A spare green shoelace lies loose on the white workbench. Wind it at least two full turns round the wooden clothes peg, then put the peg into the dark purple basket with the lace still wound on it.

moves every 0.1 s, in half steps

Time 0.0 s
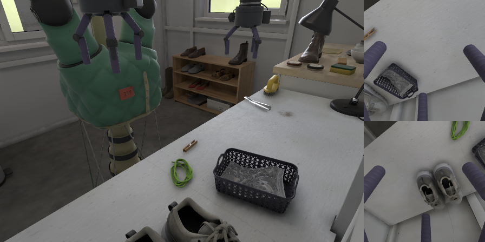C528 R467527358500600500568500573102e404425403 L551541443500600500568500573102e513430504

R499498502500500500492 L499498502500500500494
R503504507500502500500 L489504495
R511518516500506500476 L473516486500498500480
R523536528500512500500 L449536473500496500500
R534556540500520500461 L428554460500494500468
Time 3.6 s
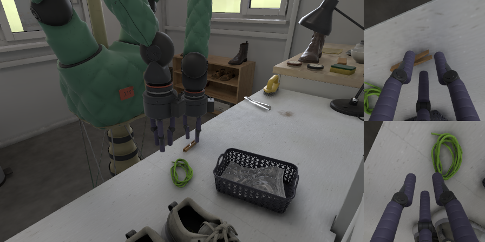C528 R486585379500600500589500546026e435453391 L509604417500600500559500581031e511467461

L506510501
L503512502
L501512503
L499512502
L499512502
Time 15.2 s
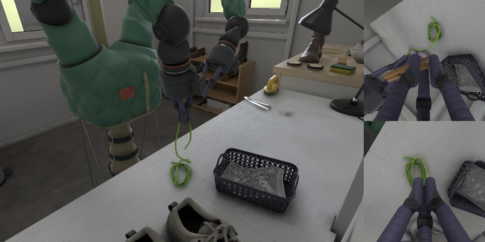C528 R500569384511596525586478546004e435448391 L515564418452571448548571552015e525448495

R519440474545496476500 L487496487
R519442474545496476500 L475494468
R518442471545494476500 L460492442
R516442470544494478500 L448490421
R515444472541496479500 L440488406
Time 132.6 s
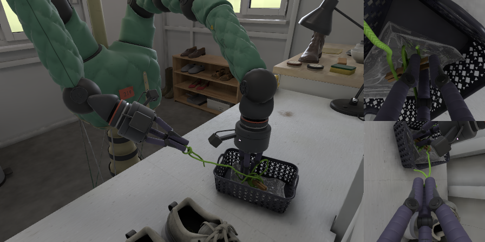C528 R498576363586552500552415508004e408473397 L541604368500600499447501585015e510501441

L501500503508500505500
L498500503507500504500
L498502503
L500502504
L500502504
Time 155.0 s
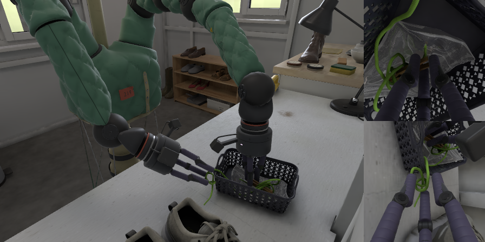C528 R512595358585552500552415508022e420491390 L543606365506599492447510584015e511502441

hold
hold
hold
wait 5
R496488502
R489478503
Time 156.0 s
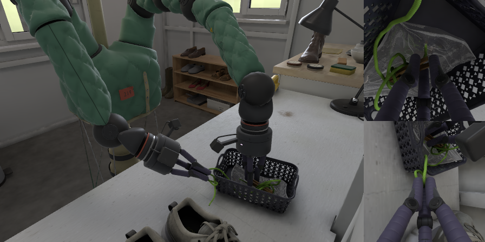C528 R512594358585552500552415508004e419491390 L543606365506599492447510584015e511502441

R480466502
R475456503
R470450503
R468448502
R464450501
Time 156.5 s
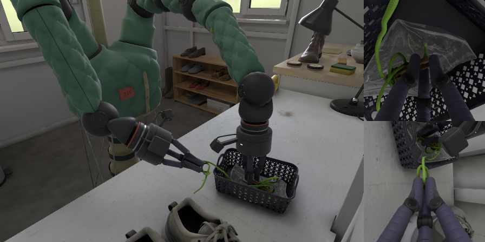C528 R507587358585553500552415508004e415484392 L543606365506599492447510584015e511502441

R460454504
R457460504
R453464504
R450466504
R450468504
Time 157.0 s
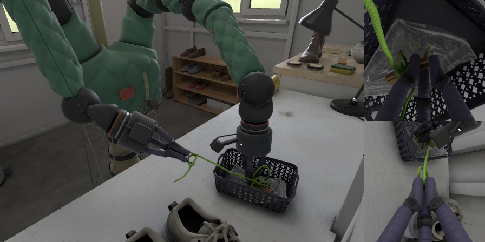C528 R498579358585552500552415508004e408476394 L543606365506599492447510584015e511502441

R452470505
R457474504
R466478505
R475484503
R485488502
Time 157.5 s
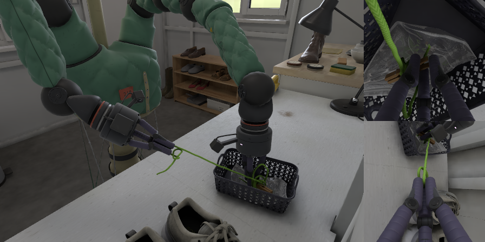C528 R490575358585552500552415508004e403471396 L543606365506599492447510584015e511502441

R492492502
hold
hold
hold
hold
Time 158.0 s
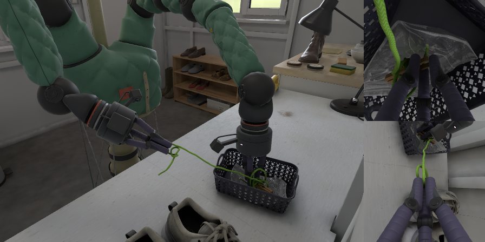C528 R489574358585552500552415508004e402470396 L543606365506599492447510584015e511502441

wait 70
R489502503
R476508504
R460520504
R450530504
R450542504
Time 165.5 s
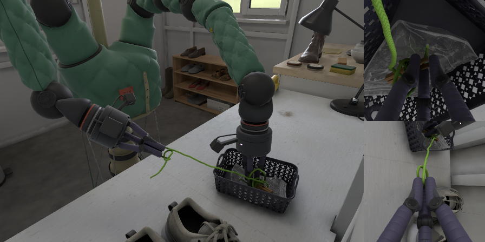C528 R484577358585552500552415508004e400472395 L543606365506599492447510584015e511502441

R453552504
R463560503
R472566504
R482568503
R487568502
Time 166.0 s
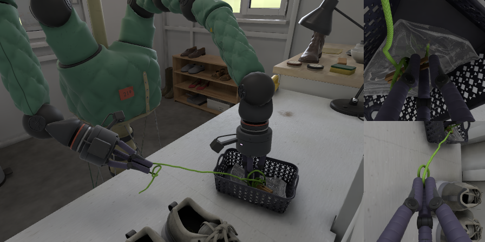C528 R476590358585552500552415508004e398481392 L543606365506599492447510584015e511502441

R492564502
R493558503
R494546501
R496534502
hold
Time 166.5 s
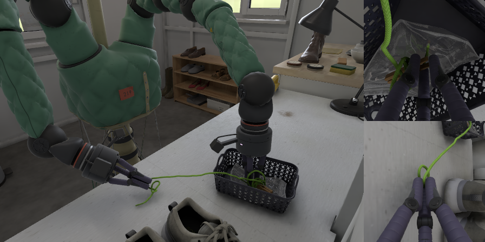C528 R475602358585552500552415508004e399491389 L543606365506599492447510584015e511502441

R498508503
hold
hold
hold
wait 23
R501496503500500500527
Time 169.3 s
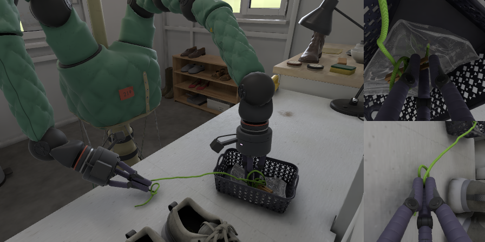C528 R475603358585552500552415508004e399492389 L543606365506599492447510584015e511502441

hold
hold
hold
hold
hold
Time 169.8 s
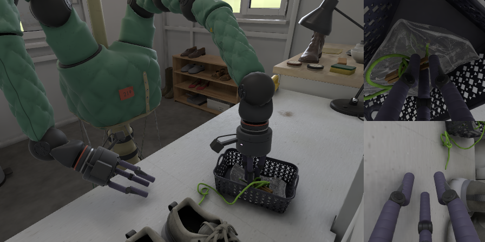C528 R475603358585552500552415507032e399492389 L543606365506599492447510584015e511502441

hold
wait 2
R493490503
R485482502
R473468502
R460454501
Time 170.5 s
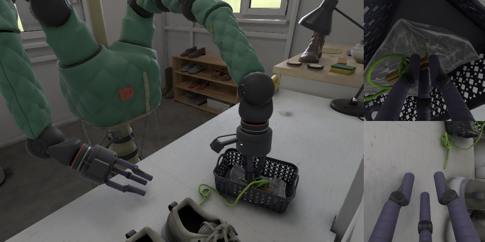C528 R473601358585553500552415507032e398490389 L543606365506599492447510584015e511502441

R458452502
R463458503
R476472504
hold
hold
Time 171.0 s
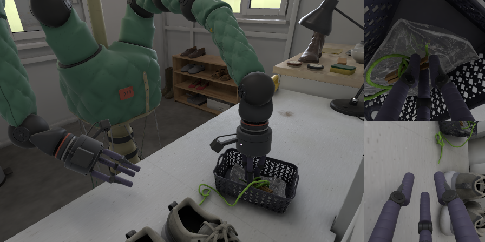C528 R466594358585553500552415508032e393484391 L543606365506599492447510584015e511502441

hold
R499496502
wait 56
L500500504
L500502504500500500511
hold
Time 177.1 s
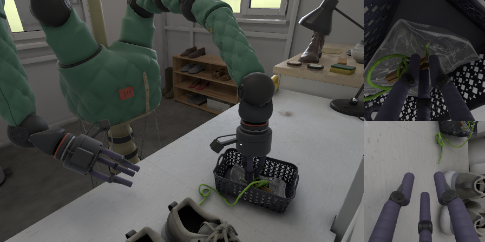C528 R466594358585552500552415507032e393483391 L543606365506599492447510584015e511502441

L499500502
hold
hold
hold
hold
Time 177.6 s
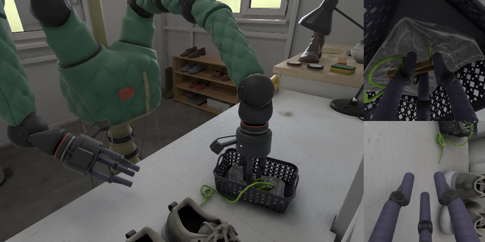C528 R466594358585552500552415507032e393483391 L543606365506600492447510584026e510503441

L500496504
hold
hold
hold
L499480506
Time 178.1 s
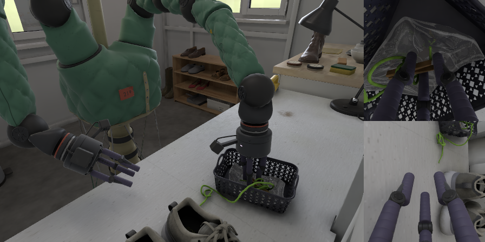C528 R466594358585552500552415507032e393483391 L543606365506599492447510584026e510503441

L496462510
L492434514
L488414519
L485400524
L485396528
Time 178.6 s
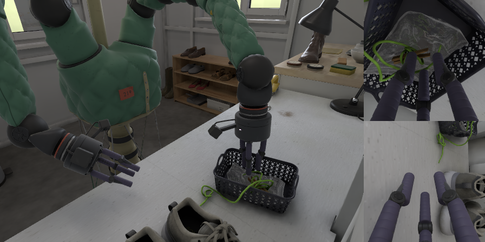C528 R466594358585552500552415507032e393484391 L542594367506599491447511584026e512489444

L483398532
L483400532
L483406532
L483414527
L485432524
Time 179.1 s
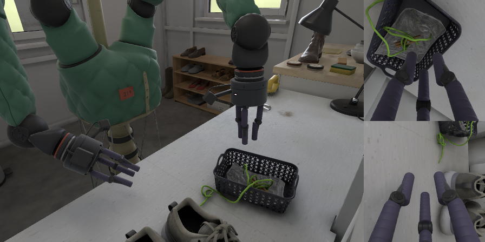C528 R466594358585552500552415508032e393484391 L539575373506599491447511584026e511470450

L489448517
L494468513
hold
hold
hold
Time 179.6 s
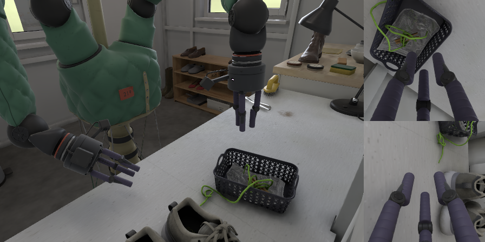C528 R466594358585552500552415507032e393484391 L537569375506600492447510584026e511464452

hold
hold
hold
L502496501
hold
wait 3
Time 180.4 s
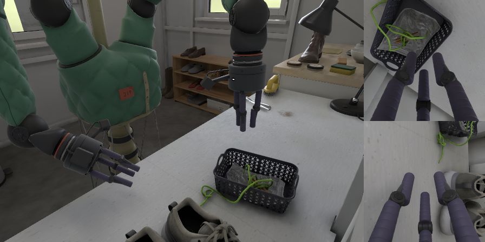C528 R466594358585552500552415507032e393484391 L538569374506599492447510584026e511464452

hold
hold
hold
hold
hold
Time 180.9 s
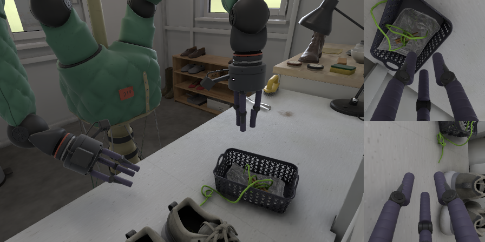C528 R466594358585552500552415507032e393484391 L538569374506600492447510584026e511464452

done
